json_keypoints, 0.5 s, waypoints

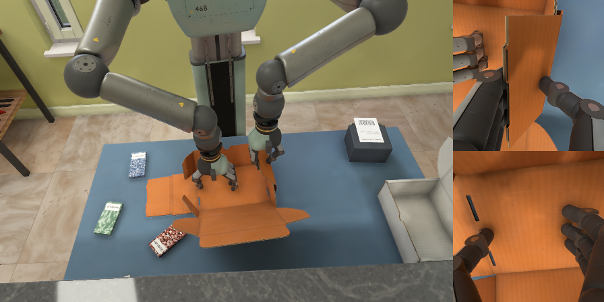R 456 -88 19, 0 2 -100, 5 100 2, 82, tips 0 -52 144, 23 47 146, 0 47 146, -23 54 147. L 467 60 115, 0 -4 -100, 2 100 -4, 0, tips 0 21 142, 23 4 145, 0 4 145, -23 4 145. Base. Camera 1023 -93 858, -64 5 -77, 15 99 -6
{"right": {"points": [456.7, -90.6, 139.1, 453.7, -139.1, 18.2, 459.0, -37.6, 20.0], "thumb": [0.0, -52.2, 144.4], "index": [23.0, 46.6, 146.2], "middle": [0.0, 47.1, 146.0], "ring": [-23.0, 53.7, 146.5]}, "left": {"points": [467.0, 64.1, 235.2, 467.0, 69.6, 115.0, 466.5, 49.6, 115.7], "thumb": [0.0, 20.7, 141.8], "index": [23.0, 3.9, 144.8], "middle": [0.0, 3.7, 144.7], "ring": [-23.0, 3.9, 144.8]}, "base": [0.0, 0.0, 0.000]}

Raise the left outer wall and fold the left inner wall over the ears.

{"right": {"points": [458.4, -90.0, 139.1, 453.9, -131.5, 18.5, 458.8, -45.3, 19.7], "thumb": [0.0, -46.3, 145.6], "index": [23.0, 45.5, 147.0], "middle": [0.0, 45.2, 146.9], "ring": [-23.0, 52.7, 147.2]}, "left": {"points": [469.0, 61.2, 227.2, 468.4, 65.3, 106.8, 467.8, 45.3, 107.8], "thumb": [0.0, 9.6, 139.8], "index": [23.0, 12.1, 140.5], "middle": [0.0, 12.0, 140.4], "ring": [-23.0, 13.9, 138.8]}, "base": [0.0, 0.1, 0.001]}
